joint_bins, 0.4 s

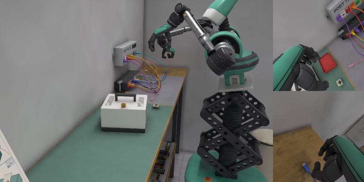R joints 127 54 -125 93 -91 113 0, 485 -411 111, 15 -21 -97, -81 -58 0, 7, tips 18 31 106, 18 63 108, 6 43 74, -10 40 66, -21 39 59. L joints -29 85 85 131 94 -97 36, 373 332 308, 0 0 -100, -100 0 0, 61, tips 15 -9 125, 21 -85 126, 4 -85 125, -12 -86 122, -27 -87 110. Torso joints 188. Base. Camera 54 1741 538, 29 -91 -30, -95 -31 1

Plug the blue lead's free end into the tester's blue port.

110 117 131 105 142 122 144 18 128 128 128 128 128 128 128 128 128 128 128 128 128 128 128 128 128 128 128 128 128 128 161 128 128 128 128 128 128 128 128 128 128 128 128 128 128 128 128 128 128 128
